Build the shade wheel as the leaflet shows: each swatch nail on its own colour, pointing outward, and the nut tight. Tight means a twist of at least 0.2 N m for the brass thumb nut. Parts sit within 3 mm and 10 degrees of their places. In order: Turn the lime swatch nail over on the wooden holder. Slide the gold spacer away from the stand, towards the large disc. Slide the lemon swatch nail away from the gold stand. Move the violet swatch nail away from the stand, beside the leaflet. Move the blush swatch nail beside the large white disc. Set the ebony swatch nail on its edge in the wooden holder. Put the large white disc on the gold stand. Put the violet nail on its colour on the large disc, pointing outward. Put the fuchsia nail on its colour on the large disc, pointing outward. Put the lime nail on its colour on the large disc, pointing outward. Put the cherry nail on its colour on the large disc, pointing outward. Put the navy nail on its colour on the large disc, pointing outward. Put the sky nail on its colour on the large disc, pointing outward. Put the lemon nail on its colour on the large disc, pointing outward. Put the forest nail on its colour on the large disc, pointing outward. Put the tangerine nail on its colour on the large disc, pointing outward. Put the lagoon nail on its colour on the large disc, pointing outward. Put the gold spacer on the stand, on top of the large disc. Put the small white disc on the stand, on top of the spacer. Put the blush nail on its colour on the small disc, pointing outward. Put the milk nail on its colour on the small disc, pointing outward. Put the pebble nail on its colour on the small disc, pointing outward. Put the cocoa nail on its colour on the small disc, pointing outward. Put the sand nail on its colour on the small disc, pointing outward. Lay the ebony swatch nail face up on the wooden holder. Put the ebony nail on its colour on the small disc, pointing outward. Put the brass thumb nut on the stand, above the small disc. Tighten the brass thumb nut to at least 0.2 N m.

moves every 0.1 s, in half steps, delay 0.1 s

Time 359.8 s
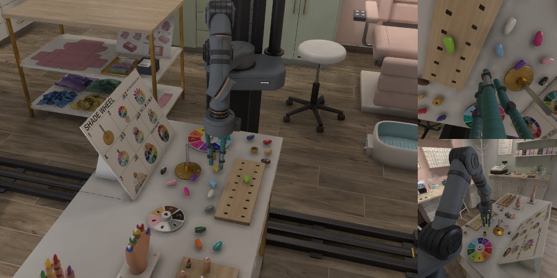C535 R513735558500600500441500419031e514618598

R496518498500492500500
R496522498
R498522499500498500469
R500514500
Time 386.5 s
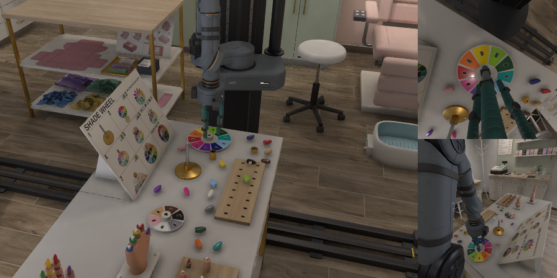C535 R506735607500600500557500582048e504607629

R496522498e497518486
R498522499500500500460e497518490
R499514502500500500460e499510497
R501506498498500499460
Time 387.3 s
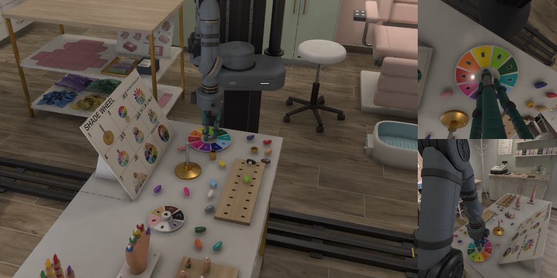C535 R506740606500600500557500582029e504610627

hold
hold
R499488497500502500500
R493470491500504500500e489492532
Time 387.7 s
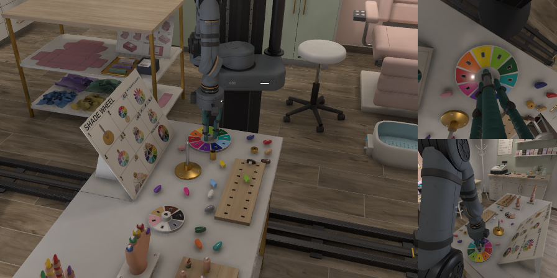C535 R505739606500600500558500581029e504610627

R478442469500512500500e478482549
R462418450500520500500
R451408435498526499500
R447406429500528500500
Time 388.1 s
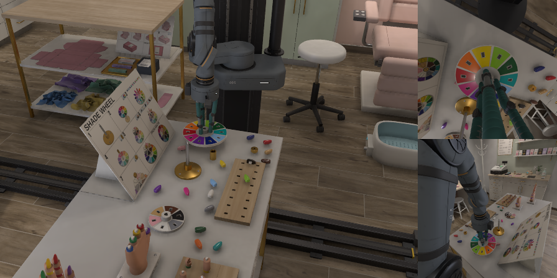C535 R498723597501600500568499573029e498606636

R446410431499528502500
R448418431499526502500
R459444447499520502500
R475472466499512502500
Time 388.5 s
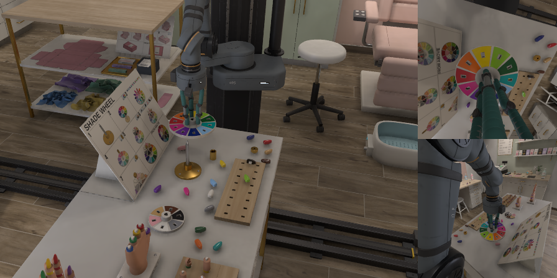C535 R488707584501600501580499559029e495605635

R489490485
R498496495499502502500
hold
hold
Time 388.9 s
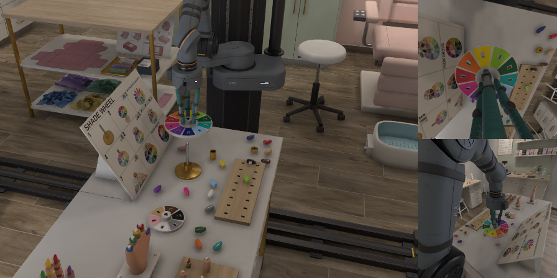C535 R486705582500600500582500557029e495605633

R499498487
R499498471
R499498448
R501498429
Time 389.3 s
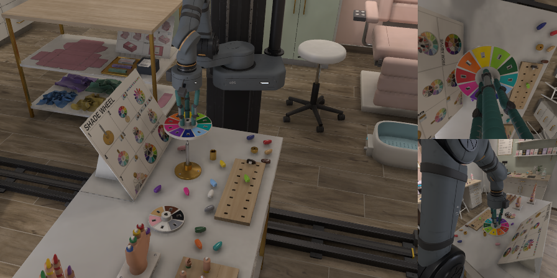C535 R486705576500600501582499557029e495607628

R499498422497502501500
R500500425497502501500
R500498442
R499500461
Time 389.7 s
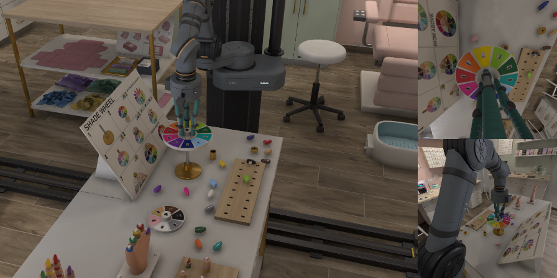C535 R486705560500600501583499556029e496613615

R499506480
R500514496
R502514501
R500512500
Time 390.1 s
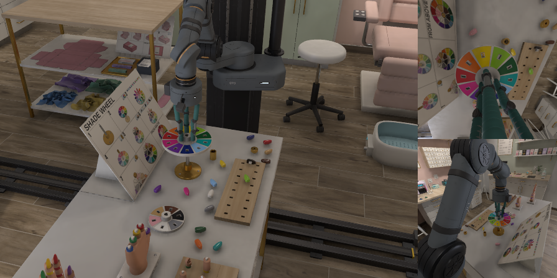C535 R486708558500600500583500556029e496614613

R499506502
R499502502
hold
hold
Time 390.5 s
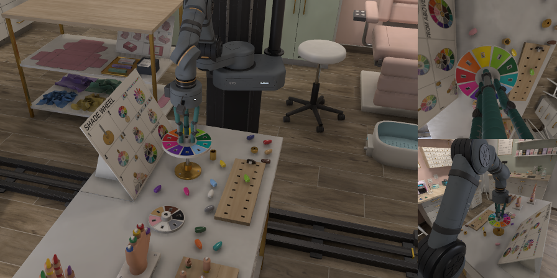C535 R486709558500600500582500557029e496615612

R500500500
R501502498
R502508501
R502512501
R500510500
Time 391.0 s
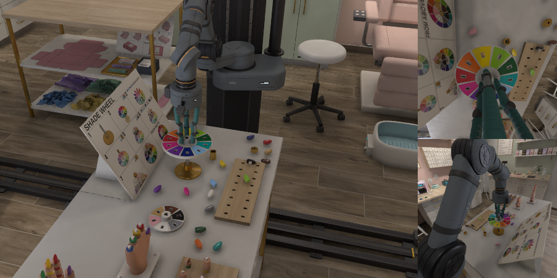C535 R486710558500600500583500556029e496615612

hold
hold
hold
R499504497
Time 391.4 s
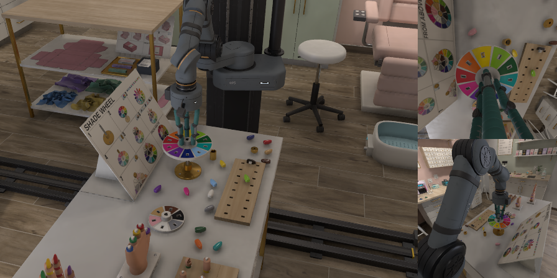C535 R486711558500600500583500556029e496615612

R501512498
R501522498e494512498
R499530497
R499536497
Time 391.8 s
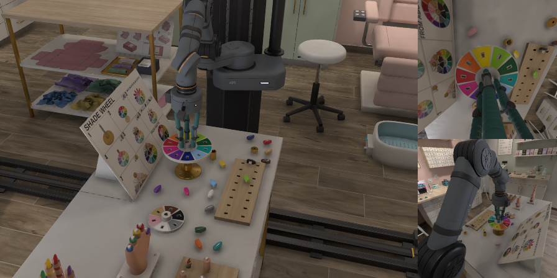C535 R486716558500600500583500556029e495618611

R501540498
R501540498
R501540498
R501538498
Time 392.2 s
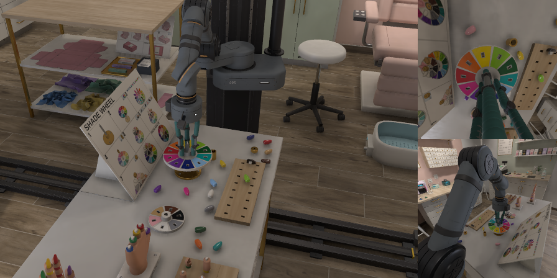C535 R486725558500600500583500556029e495621608

R501532498
R501524498
R501516498
R501508498
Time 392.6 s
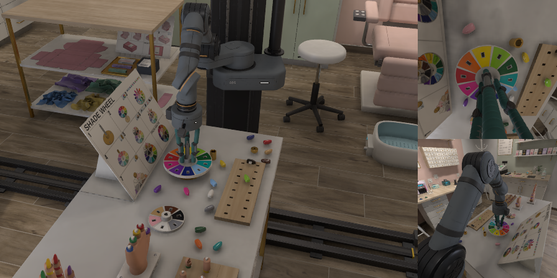C535 R486731558500600500583500556029e494623606

hold
hold
R501500498500500500512
hold
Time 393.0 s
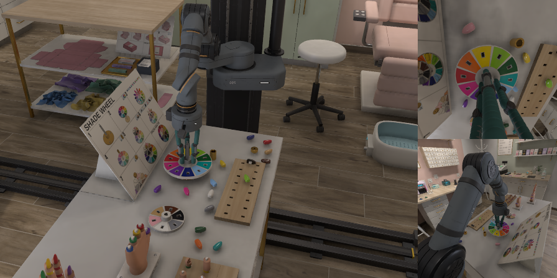C535 R486731558500600500583500556029e494623606

hold
hold
R499498502
R499482502
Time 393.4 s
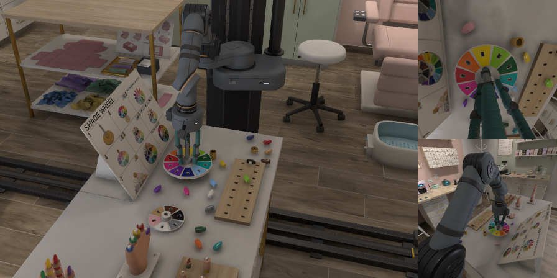C535 R487731558500600500583500556041e494623606

R500462500
R500434500
R498414499
R498406499
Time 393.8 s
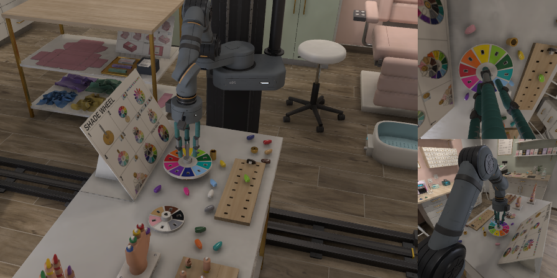C535 R486718558500600499582501557041e495618610

R493416495501506498491
R473454470501522498500
R451500446502538501500
R433554425502548501500
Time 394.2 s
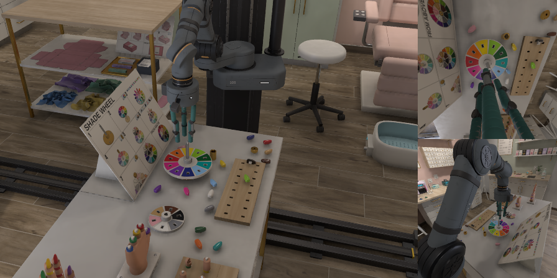C535 R481707552500600499590500544032e494618607

R426590416502554501500
R425608418500556500500
R432606427497550501500
R455584452497534503500
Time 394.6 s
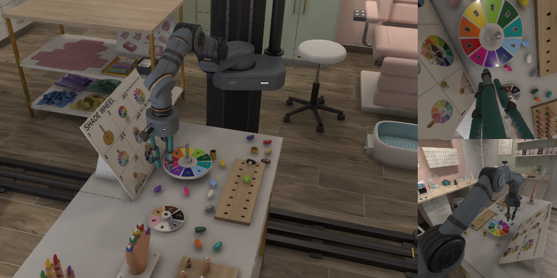C535 R466728536501600501600498506032e486641588

R477556476497516503500
R491528490
hold
hold
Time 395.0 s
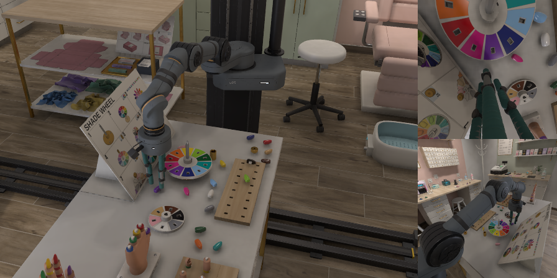C535 R463735533501600500600499499032e485648585

hold
hold
R502510501500502500500e496510505
R502520501500504500500e496514500
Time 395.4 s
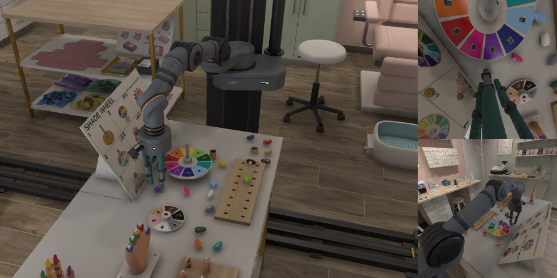C535 R463736532500600500600500499032e485649586

R500524500
R501522498500500500468
R500514500
R500506500
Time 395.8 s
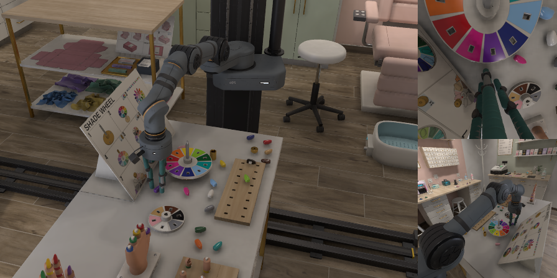C535 R463740532500600500600500498028e485651585

hold
hold
hold
hold
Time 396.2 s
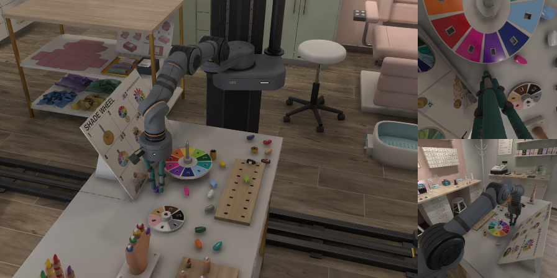C535 R463740532500600500600500498020e485651585

R499486502500494500500
R501468503500484500500
R506448507500460500500
R511438509500434500500
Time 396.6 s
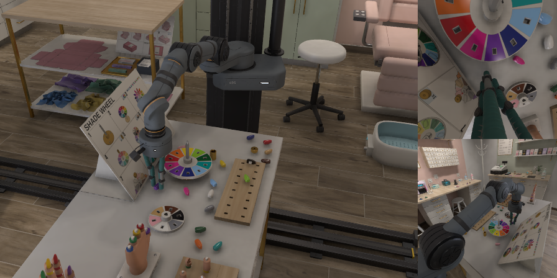C535 R464734533500600499599500513019e485647587

R513442510500410500500
R516456513503396499500
R518476514503388499500
R516494513500388500500
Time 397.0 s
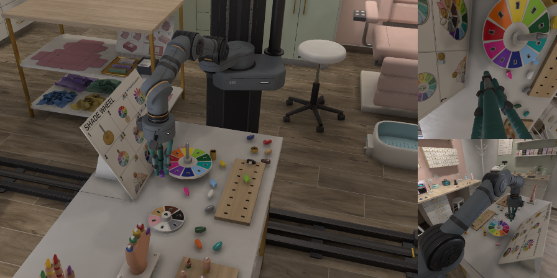C535 R467725535500600500565500576019e487639590

R514500514500386500500e500490515
R516500515501388498500
R516500513501388498500
R517500511500388500500
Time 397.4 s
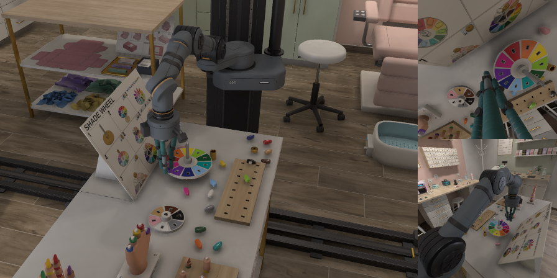C535 R470725538500600500486500599019e488636593

R516500513500386500500
R516500515501388498500
R516500515501390498500
R514502512500396500500e503496510
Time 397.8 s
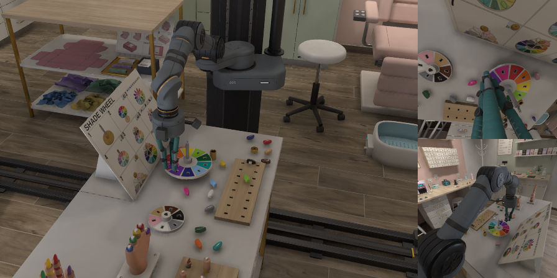C535 R474725541500600499412501547019e489633595

R513506510500414500500
R510514508502436501500
R505516504500462500500
R502516501500484500500
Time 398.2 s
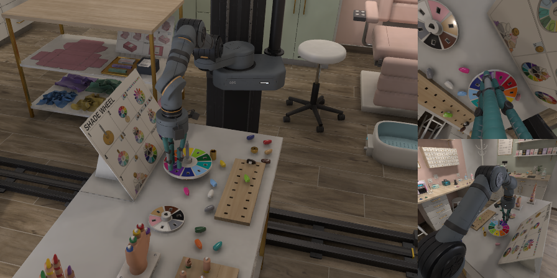C535 R476727543500600500400500509019e490633597

R500510500
hold
hold
hold
R501500503
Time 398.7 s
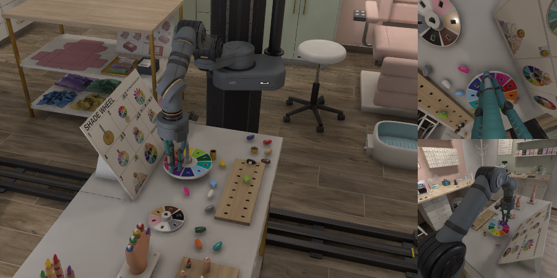C535 R476728543500600500400500508019e490634596

R501504503500498500500
R501506503
R500510500
R500512500
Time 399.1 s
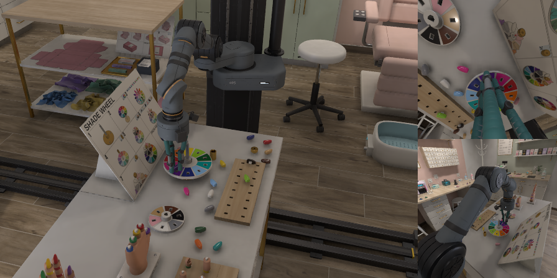C535 R476730543500600500400500507019e490634596

R500512500
R500512500
R500510500
R500506500
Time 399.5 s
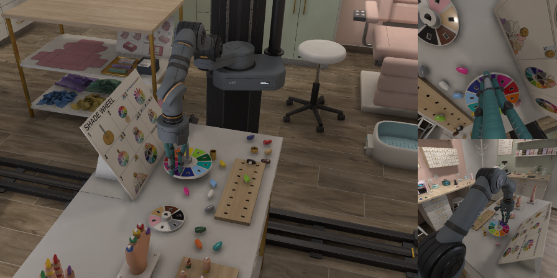C535 R476732543500600500400500507019e489635596

hold
hold
R500502500500500500510
hold
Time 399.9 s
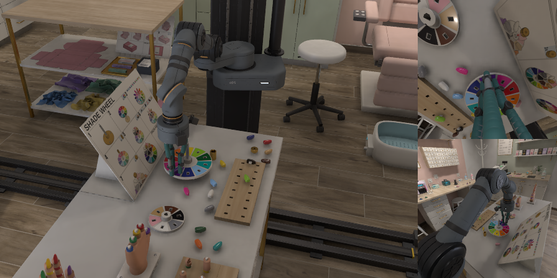C535 R476732543500600500400500507021e489635596

hold
hold
R500496500
R500486500
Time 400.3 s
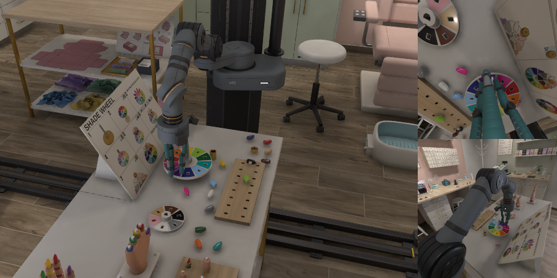C535 R476732543500600500400500507029e489635596

R505476493500490500500
R511468483500474500500
R522476466500450500503
R534494447502422501503
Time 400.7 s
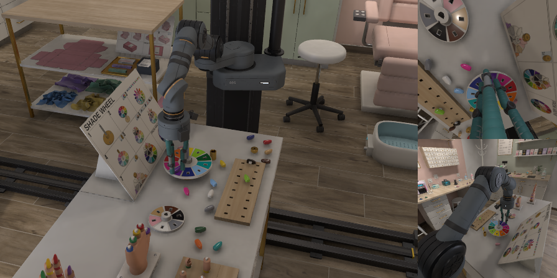C535 R479726539500600499401500487029e492634594

R541516437502406501503
R543536436500402500500
R531542450500422500500
R515536474498458499500
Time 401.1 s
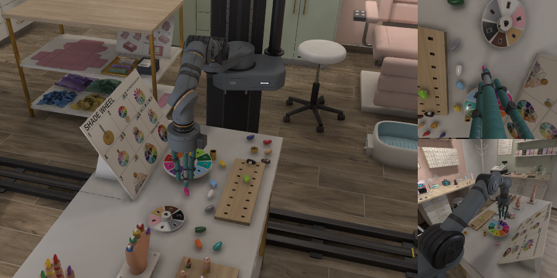C535 R487732527500600501430501429032e499645583

R505524489497484501500
hold
hold
hold
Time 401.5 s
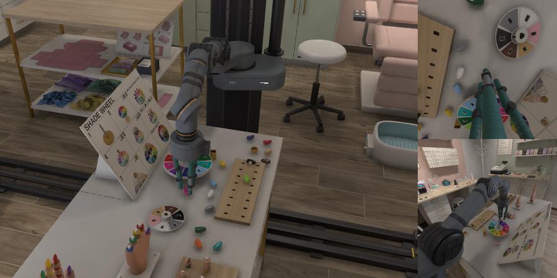C535 R488735526500600500435500424032e499647582

R497510501
R497520503500498500500
R497526501
R500522500500500500468
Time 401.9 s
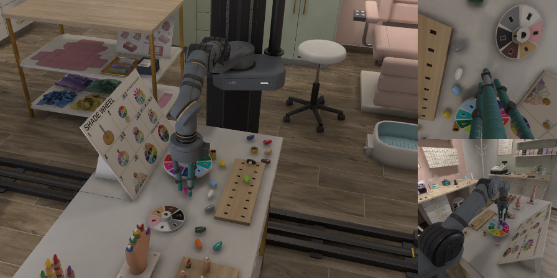C535 R487739526500600500436500424032e499649581

R500514500
R500506500
hold
hold
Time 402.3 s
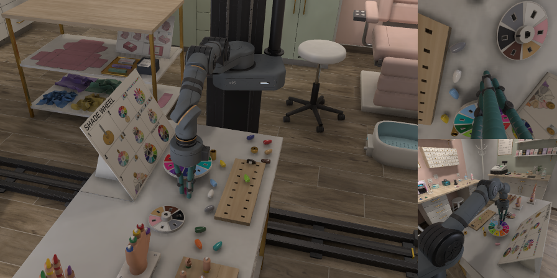C535 R487741526500600500435500424020e498650581

hold
hold
hold
R490486503500512500500e492498510
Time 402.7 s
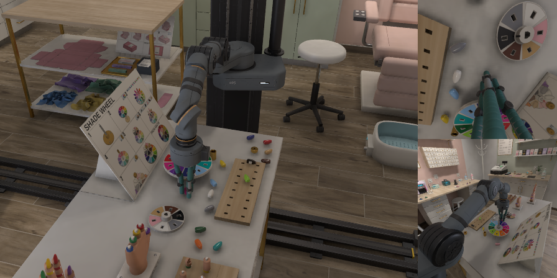C535 R487741526500600500435500424019e499650581

R475468507500528500500
R451450519500558500500
R435442532500586500500
R436444545501602498500
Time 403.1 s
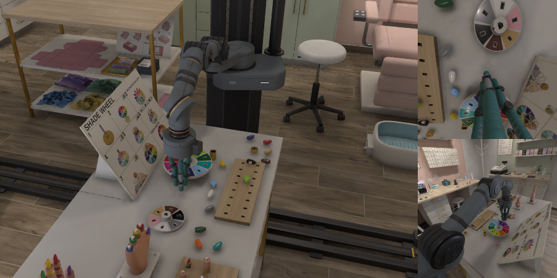C535 R478731530500600500410499456019e493644585

R447454556501608498500
R462472567500610500500
R479492573502606501500e479454563
R493506571502592501500
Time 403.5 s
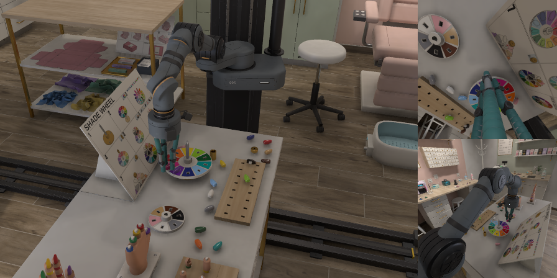C535 R469725543500600499406500534019e486633597

R499514560501572498500
R503518536501542498500
R503516514
R502510501
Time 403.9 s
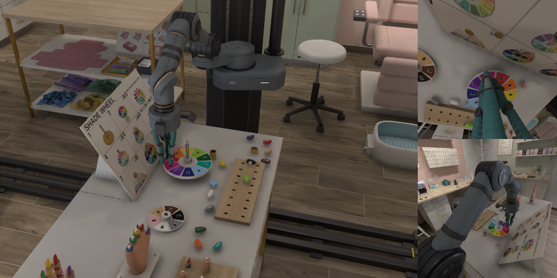C535 R469728552500600500423500564019e485630603

R501504498500500500500
hold
hold
R500500500
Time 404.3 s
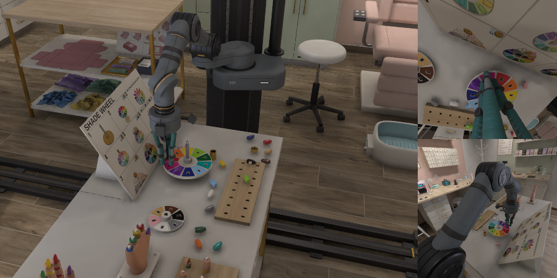C535 R469729552500600500423500564019e485630603

R500502500
R500506500
R500508500
R500510500
R500512500
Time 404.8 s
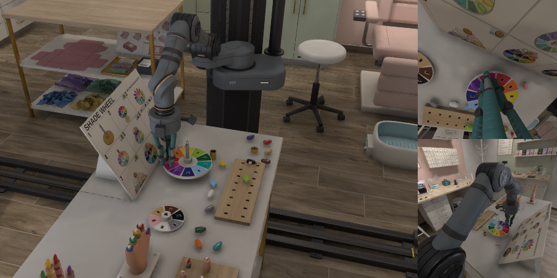C535 R469730552500600500423500564019e485631603

R500512500
R500512500
R500514500
hold
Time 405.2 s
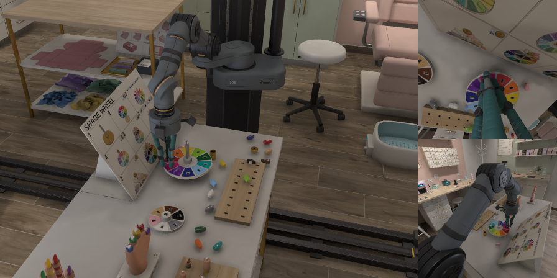C535 R469732552500600500423501564019e485632602

hold
R500500500500500500510
hold
hold
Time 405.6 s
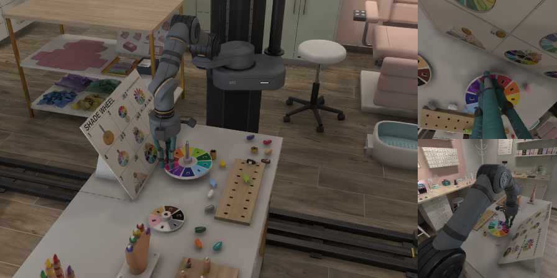C535 R469732552501600500423500564024e484632602

hold
hold
R500490500
R503478499
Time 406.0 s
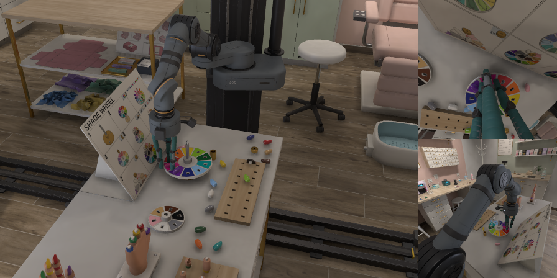C535 R469731552501600500423500564029e485631602

R509466493499494502500
R523462486499484502503
R553470470500464500503
R584486457502444501500
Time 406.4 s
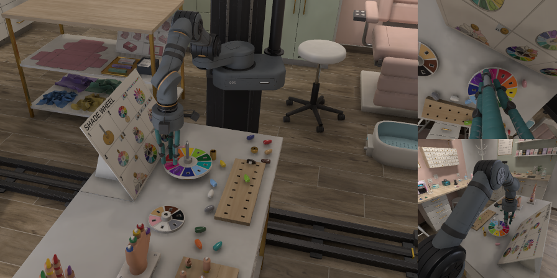C535 R475724548500600499415501553032e489628602

R608496451502430501500
R620500454500424500500
R624500466500420500500
R624500477500420500500
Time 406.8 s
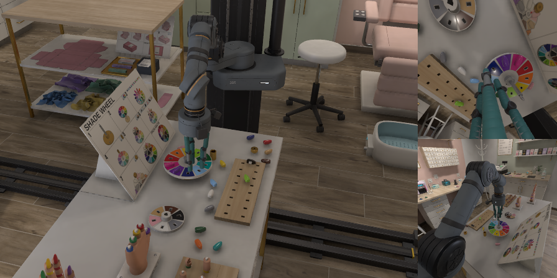C535 R500724539500600500400500500032e504629594

R628502487500422500500e571508485
R628508498501422498500
R617522509501428498500
R603534512500440500500
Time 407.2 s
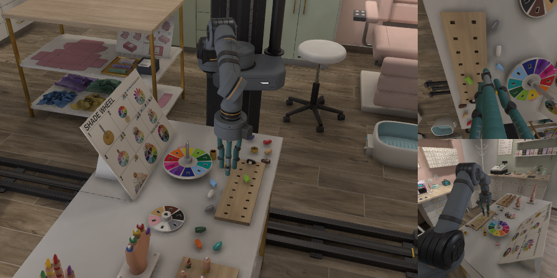C535 R527726538500600500416500445032e519631592

R569536511500460500500
R536526506499478497500
R511514505
hold
